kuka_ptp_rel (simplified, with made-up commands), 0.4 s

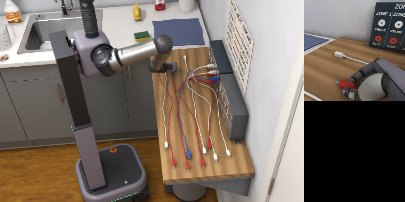R joints 113 19 29 123 -2 52 16, 468 24 11, 22 67 -71, 95 -30 0, 2, tips 13 28 104, 14 49 105, 5 36 60, -8 34 54. Torso joints 846. Base. Camera -174 -1566 1328, 23 70 -68, 93 -35 -5

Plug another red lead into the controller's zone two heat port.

PTP_REL {A1 8.44, A2 -0.66, A3 2.33, A4 5.60, A5 15.31, A6 4.89, A7 -0.22}
GRIP(0.5)
SET_thumb({thumb_x 0.1, thumb_y 1.0, thumb_z -0.7})
SET_index({index_x -0.2, index_y -1.0, index_z -1.0})
SET_middle({middle_x 0.0, middle_y 0.1, middle_z -3.9})
SET_ring({ring_x 0.0, ring_y 0.0, ring_z -1.5})
